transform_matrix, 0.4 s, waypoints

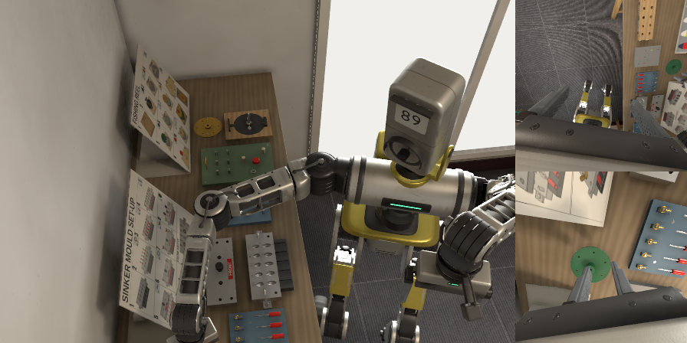R 498 -448 909, -1 0 -100, -68 74 1, 36. L 446 40 1303, 0 0 -100, 0 -100 0, 110. Base. Camera 928 -156 2166, -63 -17 -76, -22 97 -3
right matrix: -0.736 -0.677 -0.006 0.498 -0.677 0.736 0.001 -0.448 0.004 0.005 -1.000 0.909; gripper: 0.036
left matrix: 1.000 0.001 0.003 0.446 0.001 -1.000 -0.001 0.040 0.003 0.001 -1.000 1.303; gripper: 0.110
base: 0.000 0.000 0.000

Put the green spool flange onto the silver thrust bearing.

right matrix: -0.195 -0.981 0.006 0.540 -0.981 0.195 -0.001 -0.448 0.000 -0.006 -1.000 0.873
left matrix: 1.000 0.001 0.002 0.446 0.001 -1.000 -0.001 0.040 0.002 0.001 -1.000 1.303
